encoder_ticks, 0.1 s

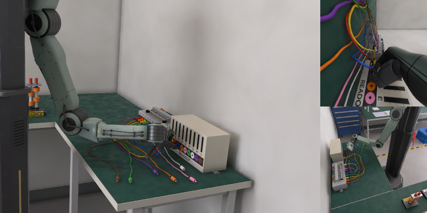R joints 67 15 81 70 -89 -140, 493 -396 50, 77 -27 -58, 45 87 20, 0, tips 21 46 147, 21 71 150, 8 55 75, -14 52 67. Torso joints 640. Base. Camera -918 -1265 663, 80 54 -26, 58 -81 8
2813,2221,2973,2845,1039,456,0,21,46,147,21,71,150,8,55,75,-14,52,67,640,0,0,2048

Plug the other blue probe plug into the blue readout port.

2814,2218,2983,2845,1034,462,0,21,47,147,21,70,149,8,55,75,-14,52,67,640,0,0,2048
